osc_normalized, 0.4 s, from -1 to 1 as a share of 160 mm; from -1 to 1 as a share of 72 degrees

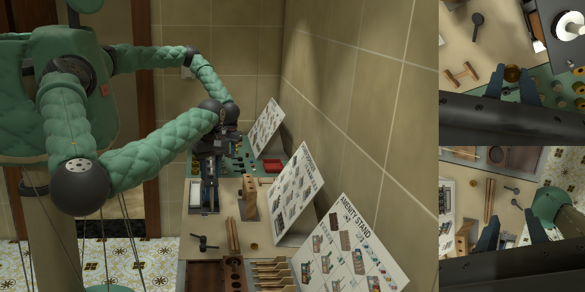R 541 -322 312, 0 0 -100, -90 -43 0, 41. L 641 219 162, 1 0 -100, -81 59 0, 24. Base. Camera 516 -1446 835, 4 93 -35, 100 -4 1

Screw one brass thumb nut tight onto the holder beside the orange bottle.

[-0.002, 0.002, 0.002, 0.000, 0.000, 0.000, 0.26, -0.443, 0.143, 0.249, -0.001, -0.004, 0.197, 1.00, 0.000, 0.000, 0.000]
